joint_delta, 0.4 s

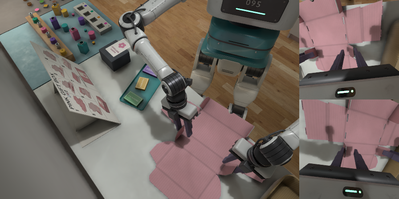R joints 77 33 -87 88 -96 72 -107, 523 -96 64, 8 24 -97, 31 91 26, 40. L joints 80 16 -88 48 -83 81 -168, 590 106 61, -8 -23 -97, 31 92 -24, 40. Torso joints 353. Base. Camera 932 -30 910, -49 -25 -84, -39 92 -5

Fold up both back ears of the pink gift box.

R500481498485509462499499 L492492520506524498509499 B500500500
